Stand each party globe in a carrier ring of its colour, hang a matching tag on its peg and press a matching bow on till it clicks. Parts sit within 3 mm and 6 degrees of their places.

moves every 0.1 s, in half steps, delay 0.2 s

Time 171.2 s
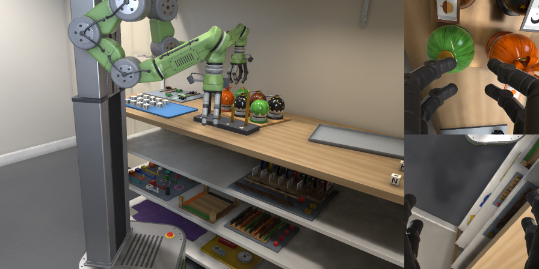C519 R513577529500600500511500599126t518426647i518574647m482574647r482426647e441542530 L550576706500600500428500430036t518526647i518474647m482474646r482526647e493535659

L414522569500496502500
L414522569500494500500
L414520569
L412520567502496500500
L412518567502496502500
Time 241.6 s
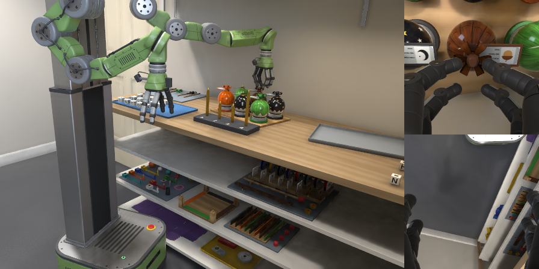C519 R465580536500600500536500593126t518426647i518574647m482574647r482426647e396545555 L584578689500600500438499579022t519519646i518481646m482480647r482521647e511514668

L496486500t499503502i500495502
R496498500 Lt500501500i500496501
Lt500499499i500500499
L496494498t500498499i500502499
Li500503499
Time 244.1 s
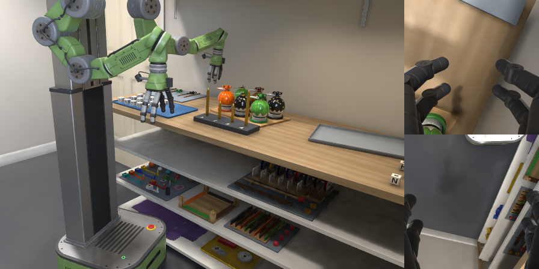C519 R466580536500600500536500593126t518426647i518574647m482574647r482426647e396545555 L520582750493598520536484592055t518536647i518465647m482465647r482535647e472530682

L415518578505538513500
L413520577505538513500
L414520575507538513500
L414516575507538513500
L413518577504538515500
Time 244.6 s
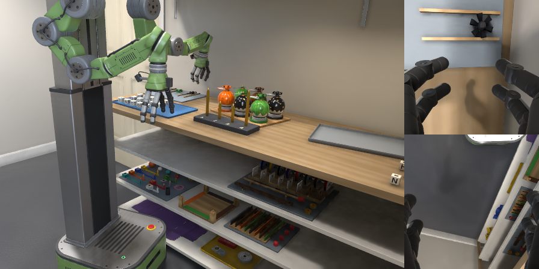C519 R466580536500600500536500593126t518426647i518574647m482574647r482426647e397545555 L498588770491596526566486573055t518536647i518465647m482465647r482535647e464532688

L415518578504536515500
L416518576504536515500
L418518572504534515500
L425518566504532515500e476488538
L442516552505524511500e483490530
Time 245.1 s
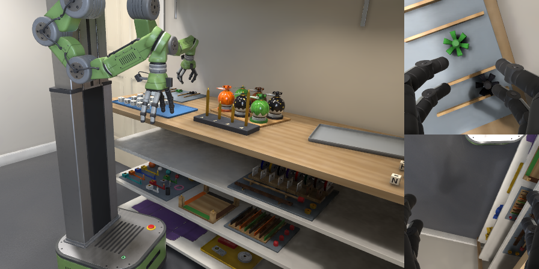C519 R466580536500600500536500593126t518426647i518574647m482574647r482426647e396545555 L477593791489594533588494547055t518536647i518465647m482465647r482535647e457532697

L460514534503518508500e488494521
L480508516
hold
L500498498502500500500
hold
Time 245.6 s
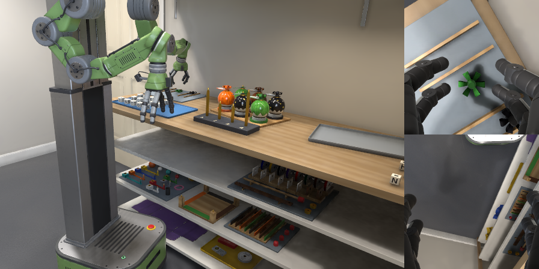C519 R466579536500600500536500593126t518426647i518574647m482574647r482426647e396545555 L466597801487592536595500532055t518536647i518465647m482465647r482535647e452530704

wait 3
L500498498
hold
hold
L500498498
hold
hold
L499514494
L501530492
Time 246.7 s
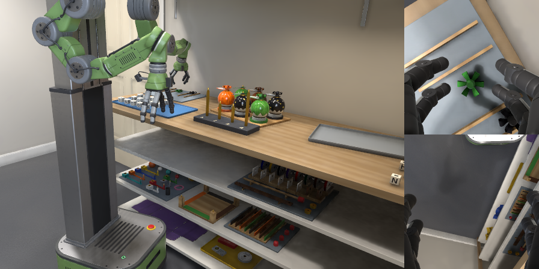C519 R466580536500600500536500593126t518426647i518574647m482574647r482426647e396545555 L466597801487592537595500532055t518536647i518465647m482465647r482535647e453530704

L501542492
L501544494
L500540496500498498500
L500532496t500497500i500503500m500503500r500497500
L498514500t500491500i500509500m500509500r500492500
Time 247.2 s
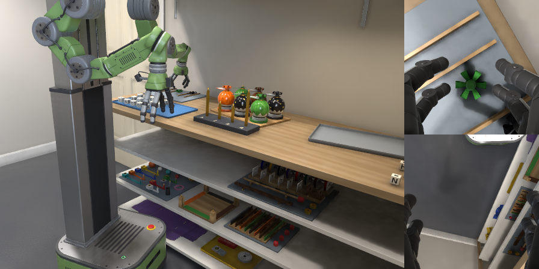C519 R466580536500600500536500593126t518426647i518574647m482574647r482426647e396545555 L466603800487592537595501532055t518536647i518465647m482465647r482535647e453533704

Lt500487500i500512500m500512500r500488500
Lt500492500i500508500m500508500r500492500
Lt500499498i500503498m500505498r500495498
Lt500501499i500502498m500506498r500494498
Lt500501499m500506498
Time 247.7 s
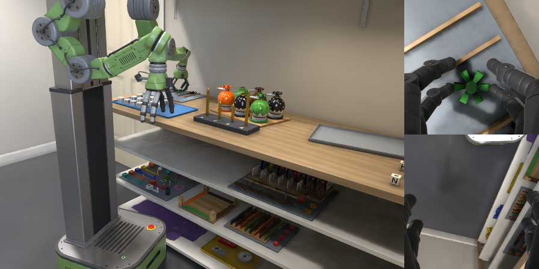C519 R466580536500600500536500593126t518426647i518574647m482574647r482426647e396545555 L466609800488592537595500533033t518524647i518475647m482470648r482530648e453534704

hold
hold
hold
hold
hold
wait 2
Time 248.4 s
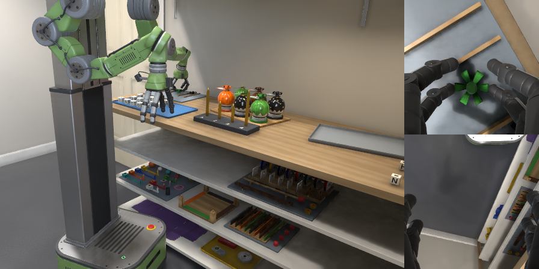C519 R466580536500600500536500593126t518426647i518574647m482574647r482426647e396545555 L466609800488592537595500533033t518525646i518477645m482472646r482529646e453534704

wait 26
L500494496
L507480489500504500500
L518462478498510500500
L539452458496518500500
L557452438496526502500
L568460425494530501500
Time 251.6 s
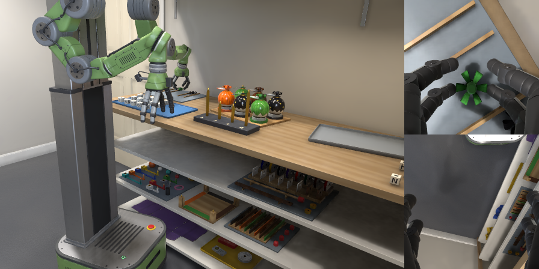C519 R466579537500600500536500593126t518426647i518574647m482574647r482426647e396545555 L468605798489592537596500530033t518525646i518477645m482473646r482528646e453534702

L573464421494532499500
L575466421494534499500
L575468421494534499500
L575466421494534499500
L573468421496534500500
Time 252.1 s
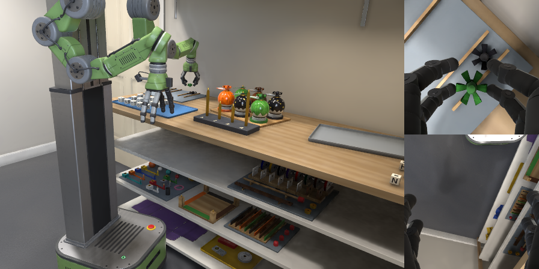C519 R466580536500600500536500593126t518426647i518574647m482574647r482426647e396545555 L487594778499594535600501501033t518525646i518477645m482473646r482528646e455535688

L573466421496534498500
L575466419496536498500
L575466421498536498500
L575468421500534498500
L573468419500534498500
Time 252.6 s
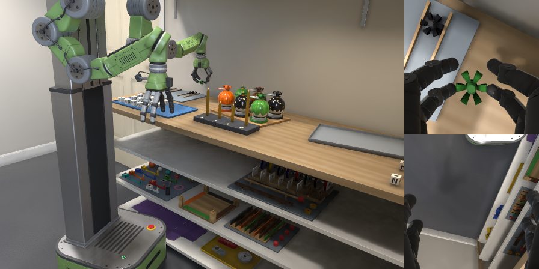C519 R466580536500600500536500593126t518426647i518574647m482574647r482426647e397545555 L507585758510594531596500471033t518525646i518477645m482473646r482528646e456535676

L573466421500534498500e511504475
L573466421500534498500e512506477
L573466421502534496500e514504479
L570466423502534496500
L568468427502532496500
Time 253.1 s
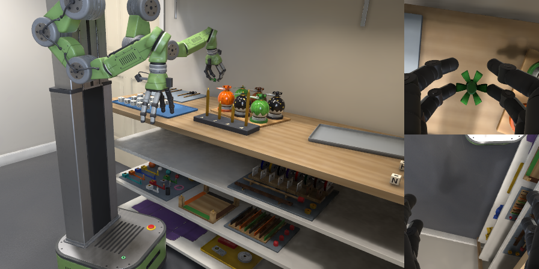C519 R466580536500600500536500593126t518426647i518574647m482574647r482426647e396545555 L524578739519594529584500446033t518525646i518477645m482473646r482528646e459535669

L559472436502528496500
L548478447502522496500
L536486460502518496500
L525492470502512498500
L512500485
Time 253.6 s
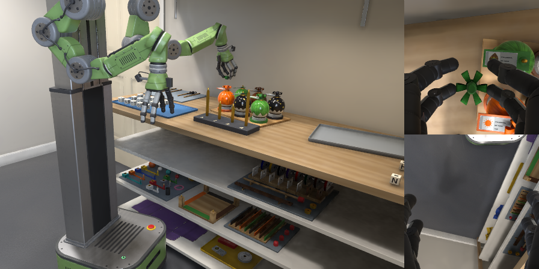C519 R466580536500600500536500593126t518426647i518574647m482574647r482426647e396545555 L542571721529592525566500425033t518525646i518477645m482473646r482528646e462534664

L503504494500502500500
L498506500
L496504500
L496502500
hold
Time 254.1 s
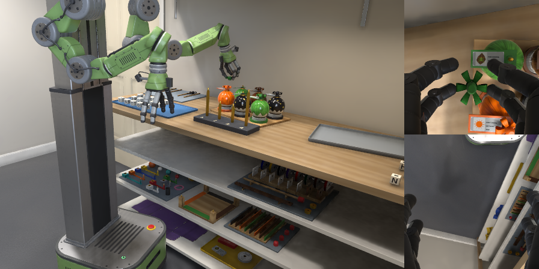C519 R466580536500600500536500593126t518426647i518574647m482574647r482426647e396545555 L545571718530592525563500422033t518525646i518477645m482473646r482528646e463534663

Le500514500
hold
hold
hold
hold
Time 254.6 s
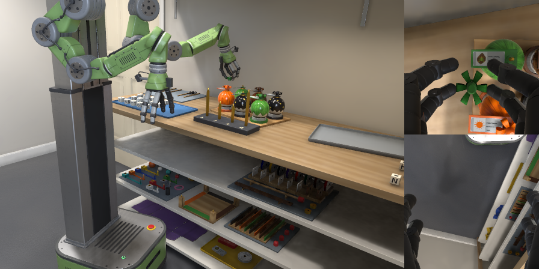C519 R466580536500600500536500593126t518426647i518574647m482574647r482426647e396545555 L545572718530592525563500422033t518525646i518477645m482473646r482528646e463535663

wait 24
L521498490
L544498483
L559500478
L559502478
L552504479500498498500
L542506482
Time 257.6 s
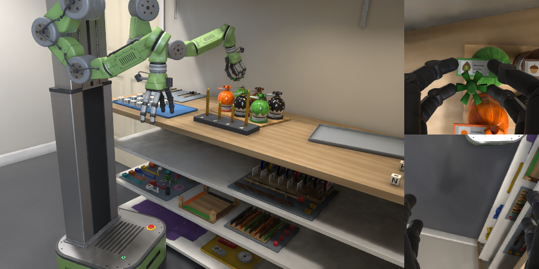C519 R466580536500600500536500593126t518426647i518574647m482574647r482426647e396545555 L554572715530592524563501422033t518525646i518477645m482473646r482528646e469534664

L526506487
L515506492
L507506495
L502508496
L500510498
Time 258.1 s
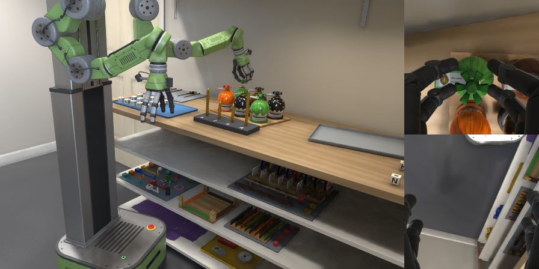C519 R466580536500600500536500593126t518426647i518574647m482574647r482426647e396545555 L563574712530592525564500423033t518525646i518477645m482473646r482528646e476533664

L498510500m500504499
L498510500t500502500i500497500m500502499r500498499
L496510500t500506501i500492501m500498500r500502500
Lt500508501i500490501m500495500r500504500
L498502498i500492501r500504500
